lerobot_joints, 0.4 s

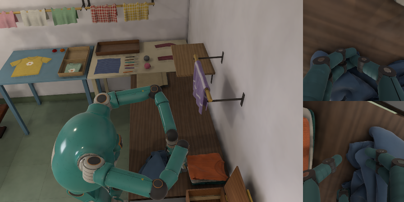R joints 101 48 -77 93 94 -90 -136, 492 -110 848, -13 -6 -99, -92 -36 14, 42, tips 0 -30 146, 12 28 147, -12 30 147. L joints 115 37 -99 94 -84 69 3, 475 21 809, -1 3 -100, 25 -97 -3, 0, tips 0 2 141, 12 -3 145, -12 -1 145. Torso joints 420. Base. Camera 376 -932 2170, 0 74 -67, 100 -4 -5
{"right_j1.pos": 100.9, "right_j2.pos": 48.5, "right_j3.pos": -76.7, "right_j4.pos": 92.5, "right_j5.pos": 93.6, "right_j6.pos": -89.9, "right_j7.pos": -135.7, "right_grip.pos": 33, "right_thumb_x.pos": 0.0, "right_thumb_y.pos": -30.0, "right_thumb_z.pos": 145.6, "right_index_x.pos": 11.5, "right_index_y.pos": 28.1, "right_index_z.pos": 146.8, "right_middle_x.pos": -11.5, "right_middle_y.pos": 30.0, "right_middle_z.pos": 146.6, "left_j1.pos": 114.6, "left_j2.pos": 37.3, "left_j3.pos": -98.6, "left_j4.pos": 93.6, "left_j5.pos": -83.5, "left_j6.pos": 68.7, "left_j7.pos": 3.0, "left_grip.pos": 0, "left_thumb_x.pos": 0.0, "left_thumb_y.pos": 2.1, "left_thumb_z.pos": 141.4, "left_index_x.pos": 11.5, "left_index_y.pos": -3.1, "left_index_z.pos": 145.0, "left_middle_x.pos": -11.5, "left_middle_y.pos": -1.4, "left_middle_z.pos": 145.0, "t1.pos": 419.9, "forward.pos": 0.0, "left.pos": 0.0, "turn_left.pos": 0.0}

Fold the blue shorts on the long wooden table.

{"right_j1.pos": 102.8, "right_j2.pos": 54.7, "right_j3.pos": -73.4, "right_j4.pos": 99.8, "right_j5.pos": 94.5, "right_j6.pos": -90.4, "right_j7.pos": -128.6, "right_grip.pos": 40, "right_thumb_x.pos": 0.0, "right_thumb_y.pos": -34.8, "right_thumb_z.pos": 145.0, "right_index_x.pos": 11.5, "right_index_y.pos": 32.8, "right_index_z.pos": 146.8, "right_middle_x.pos": -11.5, "right_middle_y.pos": 33.7, "right_middle_z.pos": 146.3, "left_j1.pos": 114.3, "left_j2.pos": 37.0, "left_j3.pos": -98.7, "left_j4.pos": 93.5, "left_j5.pos": -83.8, "left_j6.pos": 68.4, "left_j7.pos": 3.2, "left_grip.pos": 0, "left_thumb_x.pos": 0.0, "left_thumb_y.pos": 6.7, "left_thumb_z.pos": 143.3, "left_index_x.pos": 11.5, "left_index_y.pos": -5.5, "left_index_z.pos": 145.3, "left_middle_x.pos": -11.5, "left_middle_y.pos": -5.5, "left_middle_z.pos": 146.1, "t1.pos": 419.9, "forward.pos": 0.0, "left.pos": 0.0, "turn_left.pos": 0.0}
